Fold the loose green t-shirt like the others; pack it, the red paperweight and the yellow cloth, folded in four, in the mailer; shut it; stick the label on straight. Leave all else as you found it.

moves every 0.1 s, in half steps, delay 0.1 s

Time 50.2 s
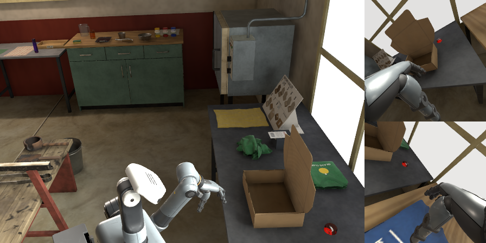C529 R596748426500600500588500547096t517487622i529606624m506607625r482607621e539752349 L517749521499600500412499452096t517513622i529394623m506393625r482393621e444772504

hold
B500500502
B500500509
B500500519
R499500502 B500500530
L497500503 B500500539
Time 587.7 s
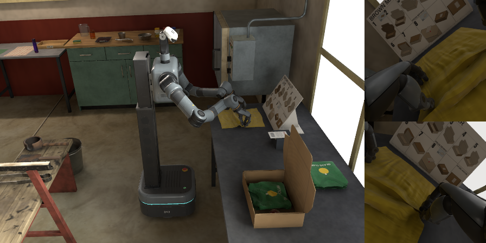C529 R596796773500600499600500503000t515537624i524550625m506551625r487547621e511744703 L594798827500600500400500498045t517484623i526422625m506423624r485422621e498771877

Lm500499501
hold
hold
Lt501499500
hold
hold
hold
Li500501500m500499500
hold
hold
hold
Lt501500500
hold
Lm500499501
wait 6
Lt501500501m500498500
hold
hold
hold
hold
hold
L500508500
hold
L500506500i500499500
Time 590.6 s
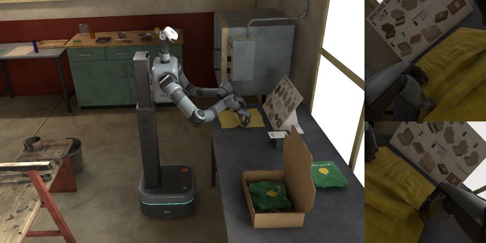C529 R596796773500600499600500503000t515537624i524550625m506551625r487547621e511744703 L594798827500600501400500498046t517484624i526422625m506421625r485422621e498771877

Lt500501499m500501500
L500508500
hold
hold
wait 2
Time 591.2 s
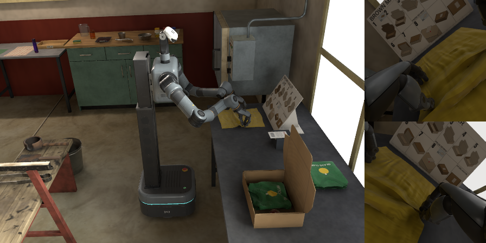C529 R596796773500600499600500503000t515537624i524550625m506551625r487547621e511744703 L594798827500600501400500498046t517485623i526422625m506422624r485422621e498771877

hold
L499508502
Lt501500501
hold
Lm500501501
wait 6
R502498501 L500504500
R502494501 L500500500
R500492500 L500490500
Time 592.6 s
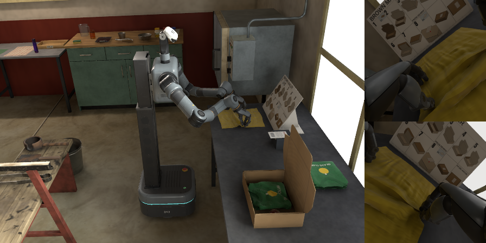C529 R596795773500600499600500503000t515537624i524550625m506551625r487547621e511743703 L594798827500600501400500498046t517485624i526422625m506422625r485422621e498771877

R500490500 L500482500m500500499
R500488500 L502476501498498499500t499500500
R500486500 L502478501
R500490500 L502482501
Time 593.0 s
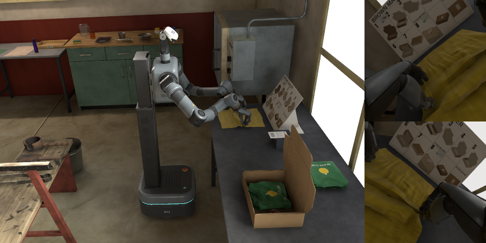C529 R596793773500600499600500502000t515537624i524550625m506551625r487547621e511743702 L595794828500600500400500497046t517485624i526422625m506423624r485422621e499771876

R500492500 L500488500
L500492500
hold
hold
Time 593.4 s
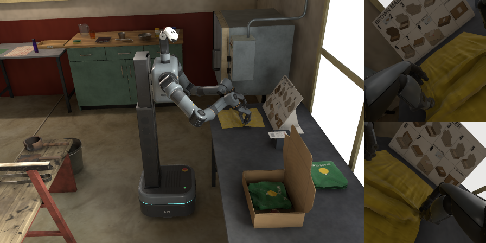C529 R596792773500600499600500502000t515537624i524550625m506551625r487547621e511742702 L595792828500600500400500497046t517485624i526422625m506422624r485422621e500770876

hold
hold
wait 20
R500504500 L491496500
R500506500503500499500 L480490500
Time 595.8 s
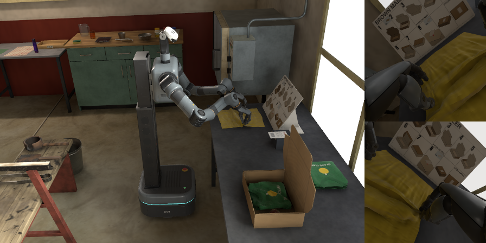C529 R596792773500600499600500502000t515537624i524550625m506551625r487547621e511742702 L595792828500600500400500497046t517485624i526422625m506422624r485422621e500770876

R498508499 L467486501
R498510499 L457484503
R498510499 L451490502
R500506500 L449496501
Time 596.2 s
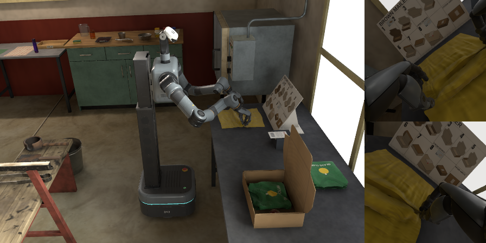C529 R596794772500600501600500502000t515537624i524550625m506551625r487547621e510743702 L587789828500600500400500497046t517485624i526422625m506422624r485422621e496772878

R500504500 L449500501
R500504500 L451502502
R500504500 L451506502
R500506500 L453512501
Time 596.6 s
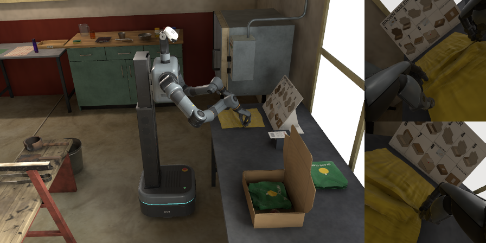C529 R596795772500600501600500503000t515537624i524550625m506551625r487547621e510744702 L575789828500600500400500497046t517485624i526422625m506422624r485422621e485774880

R500506500 L462526501499500502500
R500506500 L471536500e469502517
L480534500
R500502500 L489526500
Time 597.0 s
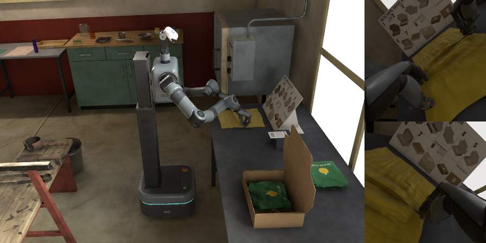C529 R596796772500600501600500503000t515537624i524550625m506551625r487547621e510744703 L569794828500600500400500497046t517485624i526422625m506422624r485422621e479775882

L494514499
L498504499
hold
hold
hold
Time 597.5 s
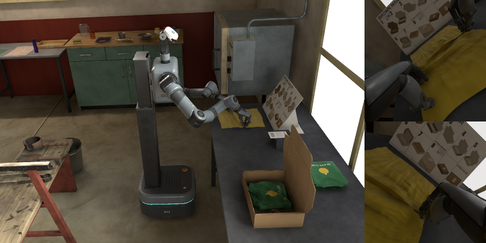C529 R596796772500600501600500503000t515537624i524550625m506551625r487547621e510744703 L568797828500600500400500497046t517485624i526422625m506422624r485422621e477775883

L500500500
L500502500
L500504500
hold
L500504500
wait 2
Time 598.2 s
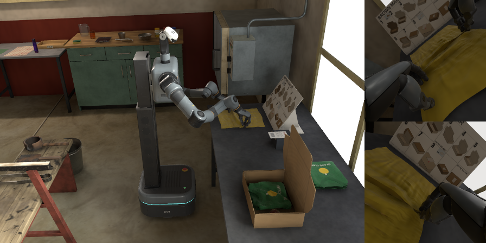C529 R596796772500600501600500503000t515537624i524550625m506551625r487547621e510744703 L568798828500600500400500497046t517485624i526422625m506422624r485422621e477775883

L497504501t500500499
L495504502
L490502502i500501500
L484502502
L480504500m500500501
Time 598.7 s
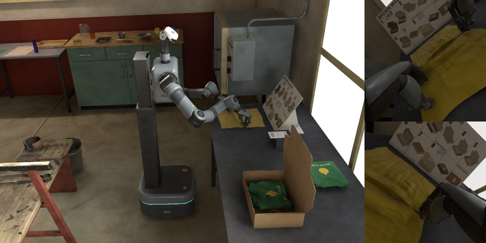C529 R596796772500600501600500503000t515537624i524550625m506551625r487547621e510744703 L567798828500600500400500497046t517484623i526421625m506422624r485422621e476775884

L480504500
L479504502t500500501
L479504502
L479504502
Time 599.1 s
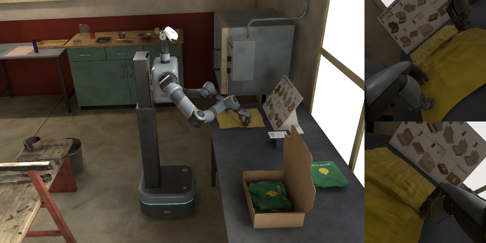C529 R596796772500600501600500503000t515537624i524550625m506551625r487547621e510744703 L562798829500600500400500497046t517484623i526422625m506421625r485422621e472775885

L479504502
L482504501500502500500
L487504501
L490504502t500502500
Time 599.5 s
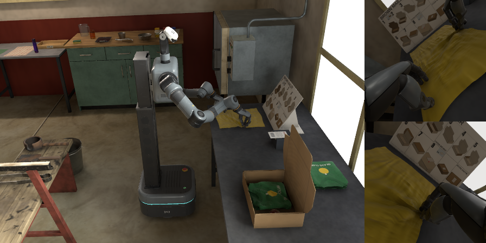C529 R596796772500600501600500503000t515537624i524550625m506551625r487547621e510744703 L559798829501600500400501498045t517483624i526422625m506422625r485422621e469775886

L493504501
hold
Lm500501499
Lt500502500
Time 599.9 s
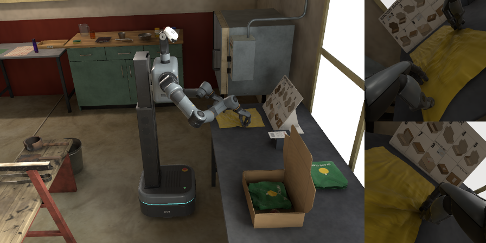C529 R596796772500600501600500503000t515537624i524550625m506551625r487547621e510744703 L557798829500600500400500498045t517483624i526422625m506422625r485422621e468775886

L500500500
L502492501t500503500
L507480499500498500500
L518468499t500501500
L529468500t500499500
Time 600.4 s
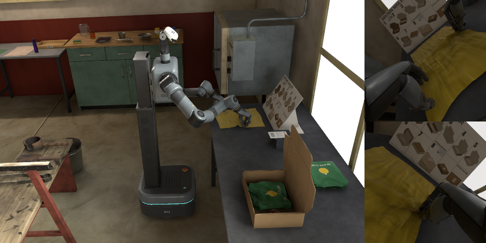C529 R596796772500600501600500503000t515537624i524550625m506551625r487547621e510744703 L558795829500600500400500497047t517486624i526422625m506423624r485422621e469775885

L538474499502500501500
L543484497
L547486497
L545488498
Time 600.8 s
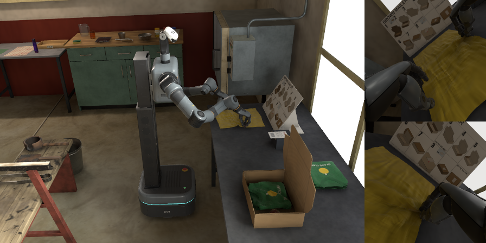C529 R596796772500600501600500503000t515537624i524550625m506551625r487547621e510744703 L567790828499600501400499497046t517485624i526422625m506423624r485422621e478775882

L536490498
L522494499
hold
hold
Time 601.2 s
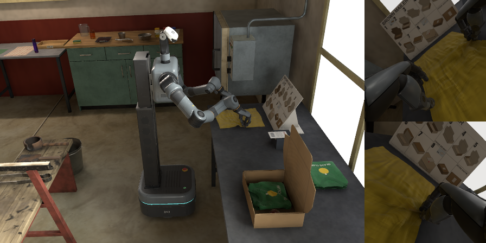C529 R596796772500600501600500503000t515537624i524550625m506551625r487547621e510744703 L573788828499600500400499497046t517485624i526422625m506423624r485422621e485775880

L500500500
hold
hold
L506500501500498500500
L515502500
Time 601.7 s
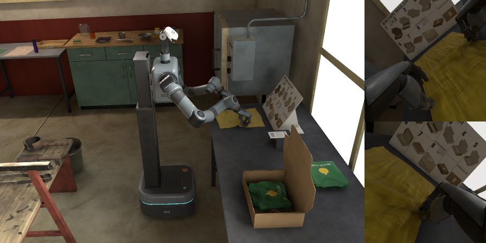C529 R596796772500600501600500503000t515537624i524550625m506551625r487547621e510744703 L574788828500600500400500497046t517485624i526422625m506423624r485422621e485775880

L524504500500498500500
L530506500498496499500
L533508499499496497500
L533508499501496498500
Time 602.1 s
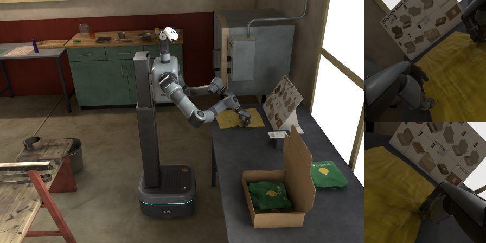C529 R596796772500600501600500503000t515537624i524550625m506551625r487547621e510744703 L579789828500600500400500495046t517485624i526422625m506423624r485422621e488774878

L533510499500496500500e523492497
L531512499498496499500
L524520500
L515526500
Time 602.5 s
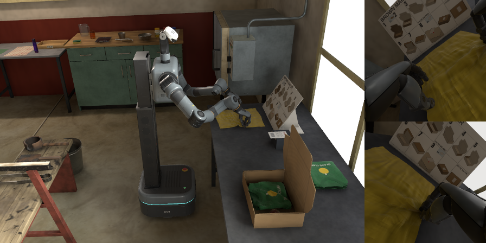C529 R596796772500600501600500503000t515537624i524550625m506551625r487547621e510744703 L586792828500600500400500492046t517485624i526422625m506423624r485422621e493773877

L509524500
L504518500
L502510501
hold
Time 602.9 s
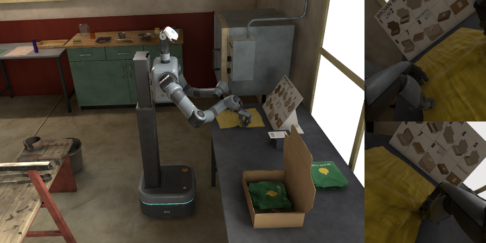C529 R596796772500600501600500503000t515537624i524550625m506551625r487547621e510744703 L588797828500600500400500492046t517485624i526422625m506423624r485422621e493773877

L500500500
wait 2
L500502500
L500504500
L500506500
L500508500
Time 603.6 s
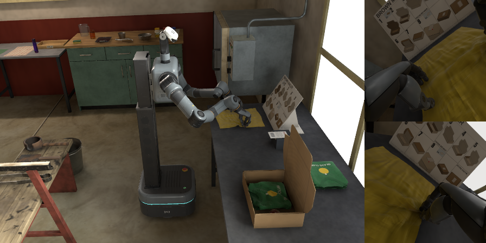C529 R596796772500600501600500503000t515537624i524550625m506551625r487547621e510744703 L588797828500600500400500492046t517485624i526422625m506423624r485422621e492773877

L500508500
L500508500
L500510500
hold
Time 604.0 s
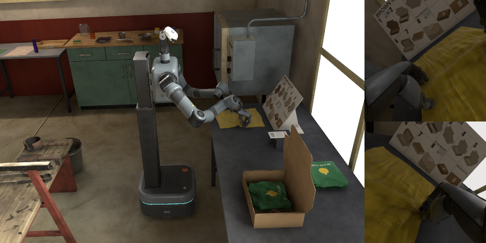C529 R596796772500600501600500503000t515537624i524550625m506551625r487547621e510744703 L588798828500600499400500492046t516485624i526422625m506423624r485422621e492773877

L499508502t501499500
hold
Lt501499500m500499501
hold
hold
Lt501498500
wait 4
L500510500m500498500
hold
hold
L502508501
hold
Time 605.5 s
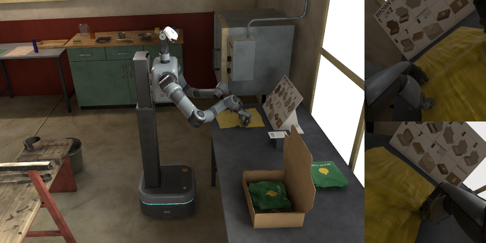C529 R596796772500600501600500503000t515537624i524550625m506551625r487547621e510744703 L588798828500600499400500492046t516485623i526422625m506422624r485422621e492773877

Lt502498501m500499501
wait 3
L500508500
hold
hold
Lt502498499
hold
Lm500500499
hold
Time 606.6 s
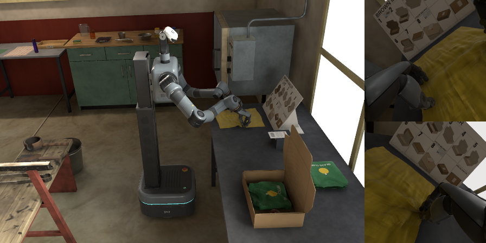C529 R596796772500600501600500503000t515537624i524550625m506551625r487547621e510744703 L588798828500600500400500492045t518483623i526423625m506422625r485422621e492773877

Lt500499500
Lm500500501
hold
hold
L499508502
Lt499500500
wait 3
L500510500t499501501
hold
hold
L499508502
hold
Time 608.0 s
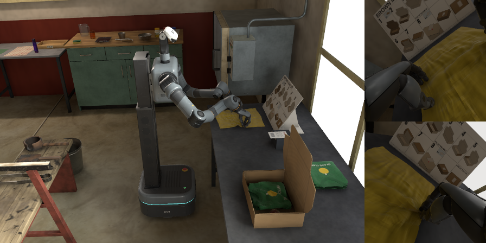C529 R596796772500600501600500503000t515537624i524550625m506551625r487547621e510744703 L588798828500600499400500492045t517484624i526423625m506422625r485422621e493773877

hold
Lt499502500
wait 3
Lm500500499
hold
Lt499502499
Lt499503499
Lm500500501
L499508502
hold
Lt500501501i500499500
hold
hold
L499510502m500499500
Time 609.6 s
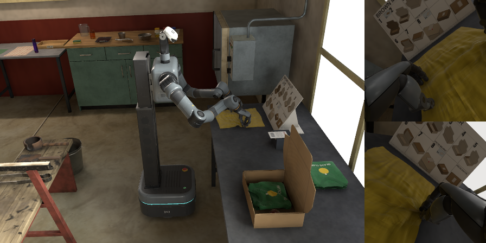C529 R596796772500600501600500503000t515537624i524550625m506551625r487547621e510744703 L588798828501600499400500492046t516485624i526422625m506423625r485422621e493773877

hold
hold
L499508502t501501500
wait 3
Lm500499501
hold
Lt501500501
Lm500498500
hold
L499510502
hold
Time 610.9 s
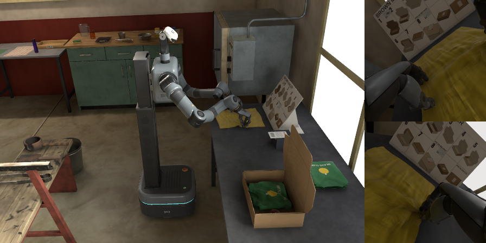C529 R596796772500600501600500503000t515537624i524550625m506551625r487547621e510744703 L588798828500600499400500492047t517484624i526422625m506421625r485422621e493773877

L499508502m500501500
hold
Lt500501500
hold
Lt500500499
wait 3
L497508501
hold
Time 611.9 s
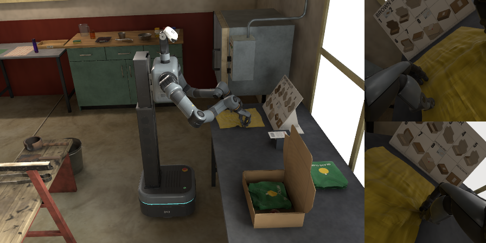C529 R596796772500600501600500503000t515537624i524550625m506551625r487547621e510744703 L588798828501600499400501492047t517485623i526422625m506422624r485422621e492773877

hold
L500510500m500501500
hold
L499508502t500500501
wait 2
Lt500502500i500498500m500498500r500498500
Lt499504500i500497500m500497500r500496500
L499506502t499505500m500497500
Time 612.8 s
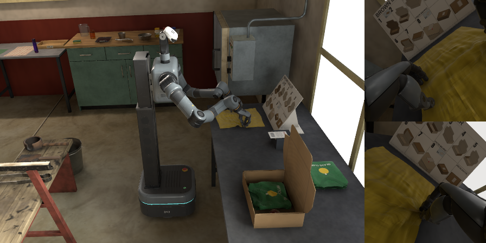C529 R596796772500600501600500503000t515537624i524550625m506551625r487547621e510744703 L588798828500600499400500492047t517484624i527420625m506421624r485421621e492773877

Lm500497500
L500508500t500505500
hold
hold
L497506501m500499501
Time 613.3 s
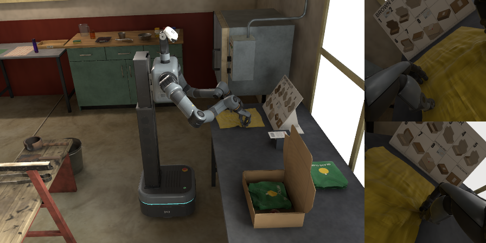C529 R596796772500600501600500503000t515537624i524550625m506551625r487547621e510744703 L588798828500600499400500492052t517487623i527419625m506419624r484419621e493773877

Lt500504501
Lt500505501
hold
Lt500502500i500502500m500501500r500502500
Lt500497500i500505500m500505500r500505500
Lm500505500
Lt500496500i500505500m500505500r500505500
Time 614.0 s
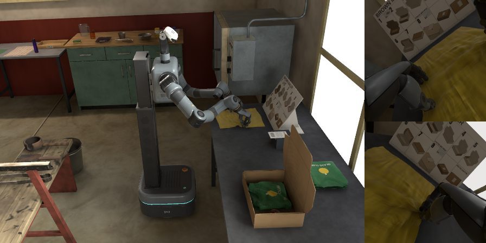C529 R596796772500600501600500503000t515537624i524550625m506551625r487547621e510744703 L588798828500600499400500492050t516487624i526421625m506420625r485421621e492773877

L500508500i500505500m500505500r500506500
Lt500495500i500505500m500505500r500506500
Li500505500m500505500r501506500
Lt501494500i500505500m500505500r501506500
